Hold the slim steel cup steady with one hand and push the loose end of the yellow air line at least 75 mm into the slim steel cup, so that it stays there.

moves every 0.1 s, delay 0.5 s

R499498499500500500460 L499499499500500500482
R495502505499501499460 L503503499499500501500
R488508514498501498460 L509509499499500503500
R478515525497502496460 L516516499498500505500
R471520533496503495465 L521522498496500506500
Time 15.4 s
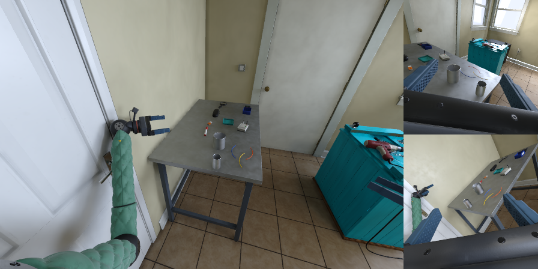C533 R631599335449507586582533546110e631667188 L450598430592507538537512408110e420674315

R467522538495503494500e503502529 L525525498495501507500e504504495
R466522540494503494500e501504535 L526526497495501508500e505503495
R465522540494504494500e498506539 L527525497496501508500e505503496
R464522540495504494500e494507541 L527526496496500508500e503503495
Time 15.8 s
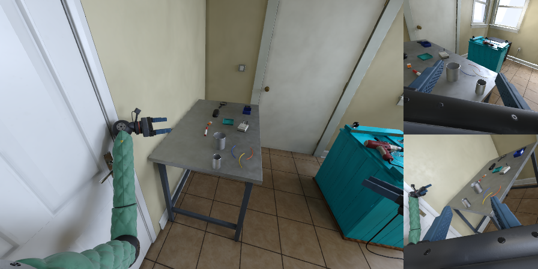C533 R628601339450510586583532545058e632667190 L453601431592510538536512408092e420675315

R464521539495504494500e489509544 L526526496496500508500e503503496
R465520539494503494500e485509546 L525525496495500508500e503501498
R464521539494503494500 L526525496495501508500e504501499
R464521540494504494500 L527526497495501508500e505501500
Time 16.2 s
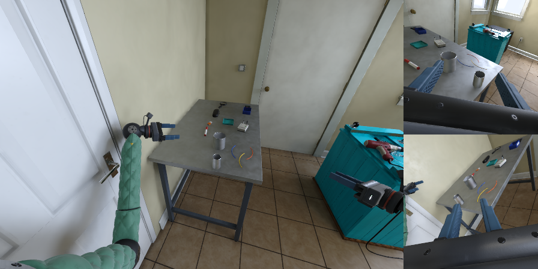C533 R615611355455520587588528539034e633668199 L464612430591522536535509407092e421676311

R465521540495504494500 L526526497496500508500e506501501
R465521540495503494500 L526525497496500508500e506500501
R466521538494503494500 L526525498496500508500e506499503
R466522538494504494500 L526525498495501508500e507498504
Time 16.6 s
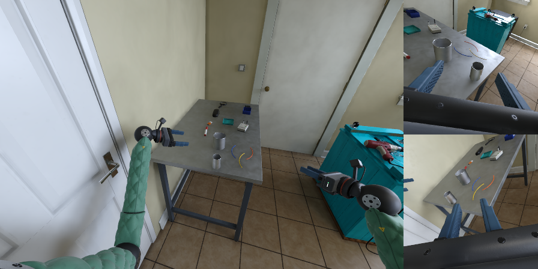C533 R601620372461530587591524533034e629671215 L475623429588535534533507406092e422678309

R467523538495504494500 L525526499495501508500e509498505
R467523539495503494500 L526525500496500508500
R469525539494503494500 L524524501496500507500
R470525539494504494500 L521522501496500506500
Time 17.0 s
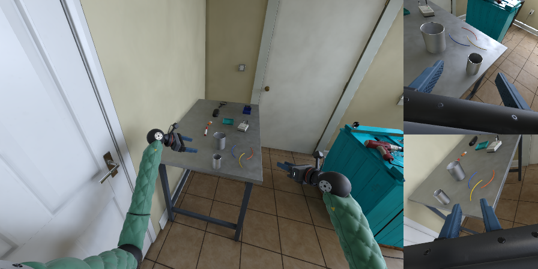C533 R587630388468540586595518527034e619675233 L487634428583547531532505405092e424679307

R472528538495504494500 L517517501497500505500
R473530537495503494500 L513513501498500504500e508497508
R477531534495503495500 L508507501499500503500e507498507
R483529529496503495500e484493528 Le505498505
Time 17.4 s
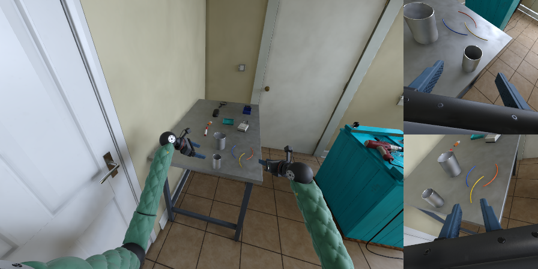C533 R573640405476549584597512521034e608676249 L497646428577557527531502405092e427678308

R490526522497503496500e505486523
R496521516497502497500e522481520
R500513508e522484514
R501505502e510492509
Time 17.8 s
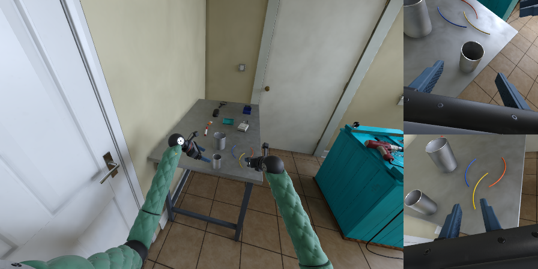C533 R562653421484557581599505516034e596675263 L504653429574563524531500405092e429678309

R501500499500500500500
hold
hold
R500498499
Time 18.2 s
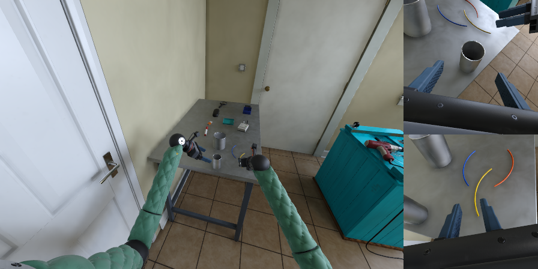C533 R558663430490561578599500512034e597671272 L504654429573564524531500405092e430678309

L501498498
R501497498 L501497498
L501497498
R501497498 L501497498
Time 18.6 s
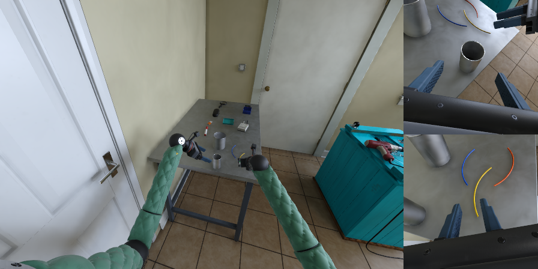C533 R557664430491562578599500512034e600669273 L504653429573564524531500405092e430678310

hold
hold
R500503504 L507509501
R500508508 L515521503
R500514512 L523529506e517501500
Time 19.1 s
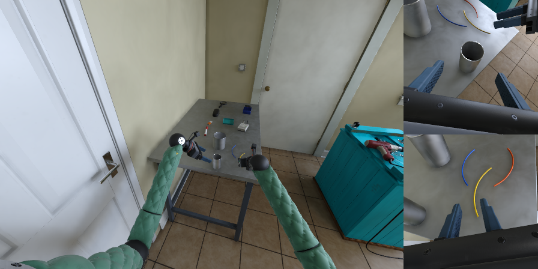C533 R558664430491562578599500512034e600669273 L504653428573564524531500405092e430678310

R500517512500499500500 L528530507e521500501
R500517510 L530528507e521499503
R501515506 L527523507e518498505
R500512502 L520516505e516497506
R500508500 L515511503e512497505
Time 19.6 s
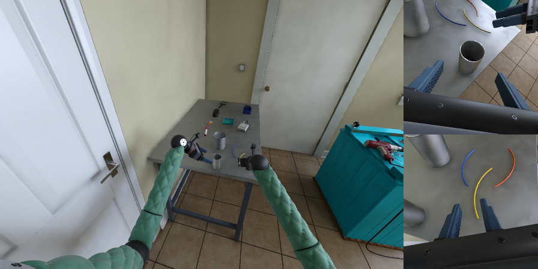C533 R557665432490562578599500512034e599669274 L507657429573564524531500405092e431678309

R500503499 L507505501e507497505
Le505498505
hold
hold
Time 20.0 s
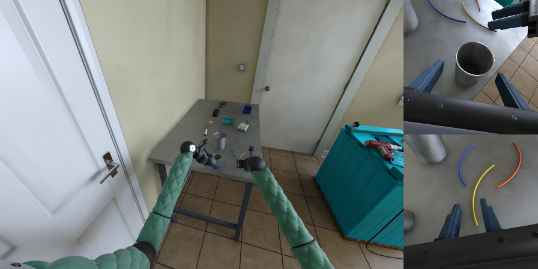C533 R557673437490562578599500513034e597668275 L518669433573564523531500405092e438679308

hold
R500499499
R500500499
R500501499
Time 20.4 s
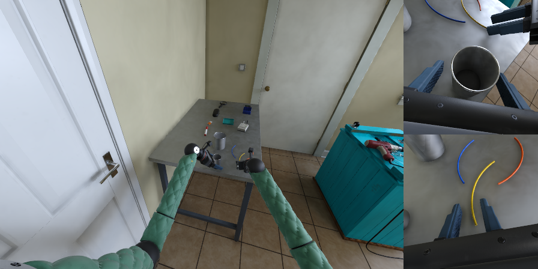C533 R557675437490562578599500513034e597669275 L522673434573564524531500405092e440678308

R500501499
R500501499
hold
R500500499
R500501499
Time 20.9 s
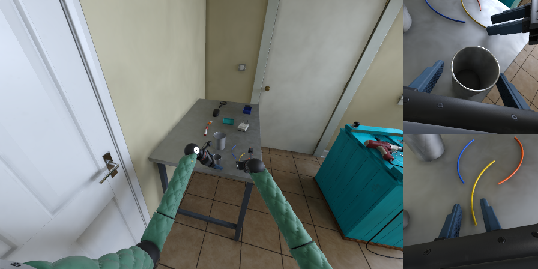C533 R557676437490562578599500513034e597669275 L522673434573564524531500405092e440679308

hold
R500498499
hold
hold
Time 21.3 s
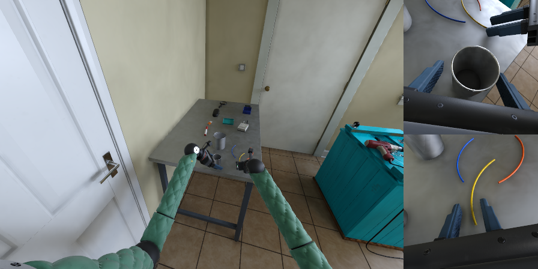C533 R557677437490562578599500513034e597669275 L522673434573564524531500405092e440679308

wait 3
R501498499500500500473 L500498499500500500460
L500498499500500500460
L500498499500500500460
L500499499500500500468
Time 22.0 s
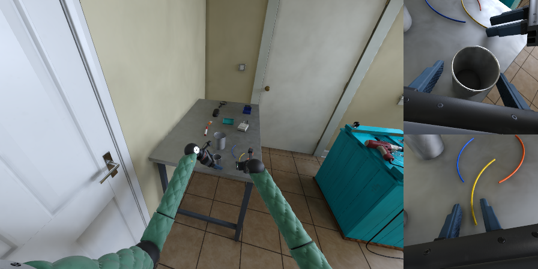C533 R557677437490562578599500513034e596669275 L522673434573564524531500405092e440679308

hold
R500499498500500500497
hold
R500499499500500500505 L500499499500500500494
hold
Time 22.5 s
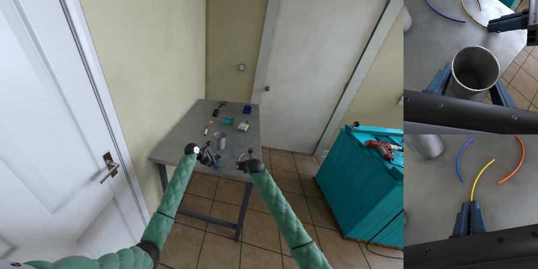C533 R557677437490562578599500513004e597669275 L522673434573564524531500405054e440679308

hold
hold
hold
R500491499500500501500
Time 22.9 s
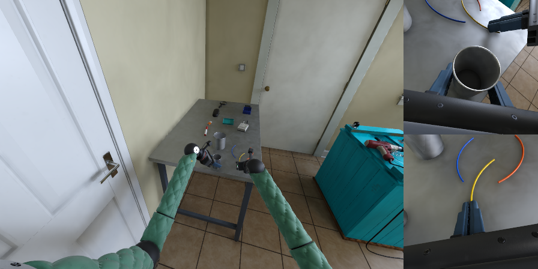C533 R557677437490562578599500513002e597669275 L522673434573564524531500405054e440679309

R500482499499500502500
R500471499498500503500
R499466499497499504500
R499463498497499506500
R499463498496500507500
R497461497495500508500
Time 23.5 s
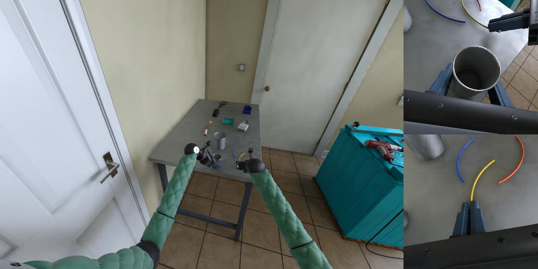C533 R557675437489562578599501513004e597669275 L522673434573564524531500405054e440678309

R495458496494499510500
R492455494492499513500
R491455492491499515500e492487522
R487459490490499515500e488489521
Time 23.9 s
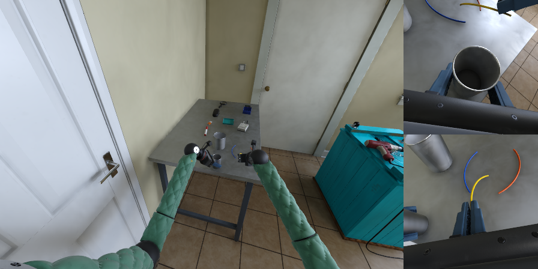C533 R557662437484564575599508514004e599666279 L522673434573564524531500405054e440678309

R484464487490499516500
R479470485490499516500
R475476481490499516500
R468482477490499515500
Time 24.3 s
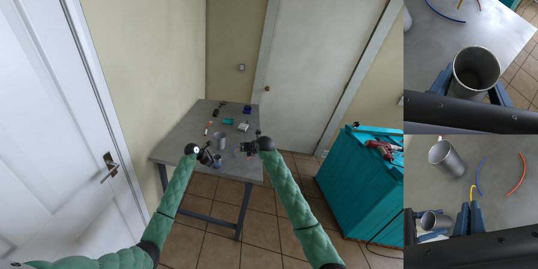C533 R554645435474568569596525512004e599661286 L522673434573564524531500405054e440679309

R463488473491499514500e473509500
R462494473493499512500e471512496
R464497474494499510500
R471500479496499507500
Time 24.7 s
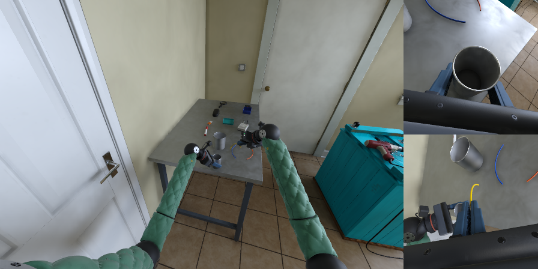C533 R547631430457569558588548508004e594658292 L522673434573564524531500405054e440679308

R483500486498500504500
R492501493
hold
L501499499
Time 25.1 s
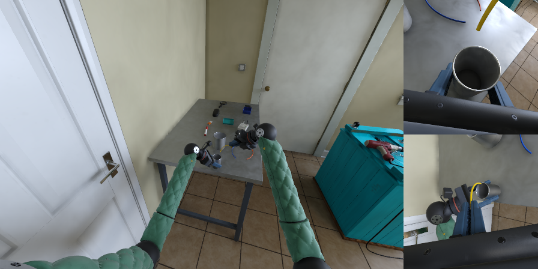C533 R532628420444566550577564503004e585662291 L522673434573564524531500405054e440679308

hold
hold
R500506501
R499515504499500500500
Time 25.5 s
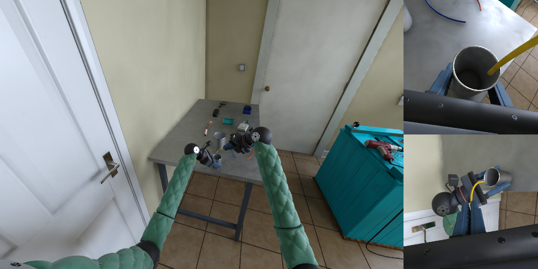C533 R526628415440564548574568501004e580666288 L522673434573564524531500405054e441679309

R498524506e495502499
R498527506498500499500e494503498
R498529505
R499528504
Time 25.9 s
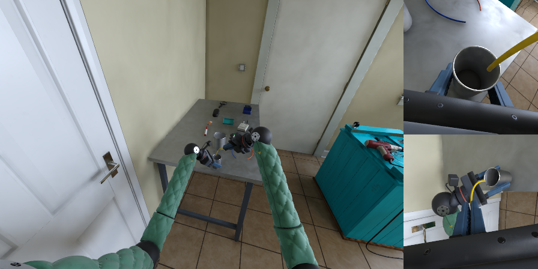C533 R526628415440564548574568501004e579666288 L522673434573564524531500405054e441679309

R500525503499500500500
R500521502
R500515501
R500512499
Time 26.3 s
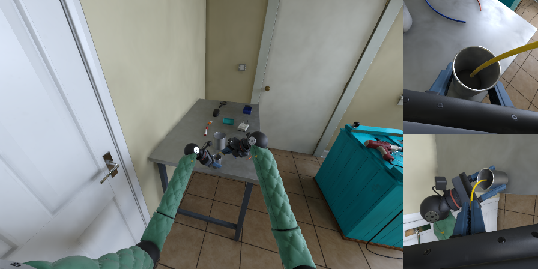C533 R524639418441566546574567499004e578667287 L522673434573564524531500405054e441678309

hold
hold
R501498499
hold
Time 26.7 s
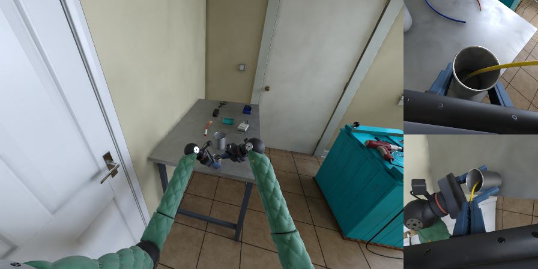C533 R524649420441567545574567499004e578669284 L522673434573564524531500405054e441678309

R501499499500500500523
hold
hold
R500498498
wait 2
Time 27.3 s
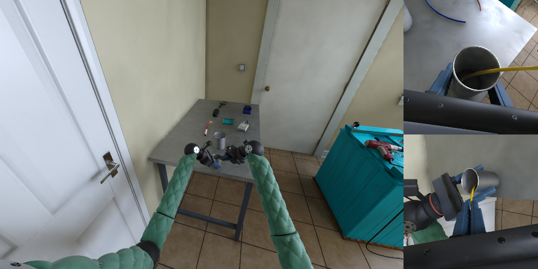C533 R524651420441567545574567499004e578670283 L522673434573564524531500405054e441678309

hold
R505491496500500500540e499498503 L501499498500500500537
R510484492500500500540
R516475487500500500540
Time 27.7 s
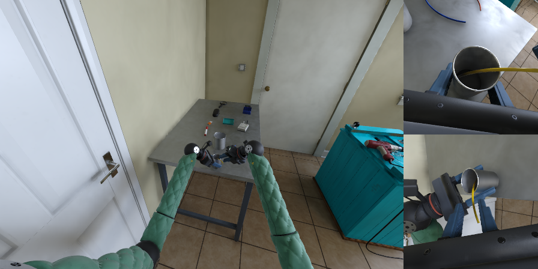C533 R524652420441567545574567499027e578670283 L522673434573564524531500405054e441678309

R520470484500500500533
R521467483 L501497499
R520468484e512494504
R518471486e509494505 L498496498
R517473487e509494505 L494493497
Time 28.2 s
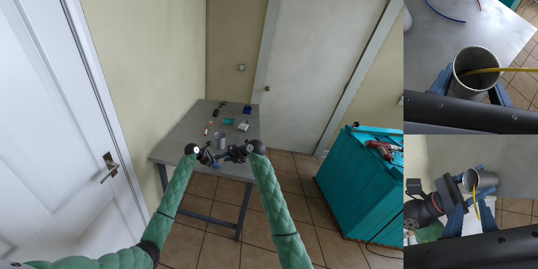C533 R526649419441567545574567499037e578670283 L522673434573564524531500405058e441679308

R513480489 L485485494
R509484492 L476477491
R505491495 L468470489e483499502
L466468488e483498503
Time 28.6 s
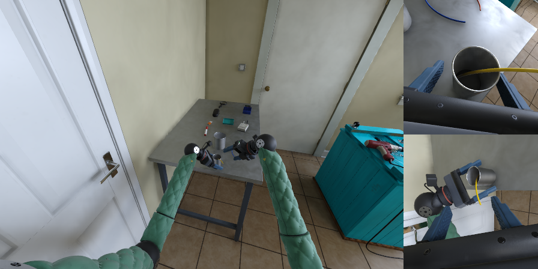C533 R533637412441567545574567498070e584668283 L522673434573564524531500405091e440679308

L470472489e485498503
L477478491e488497504
L489488495
hold
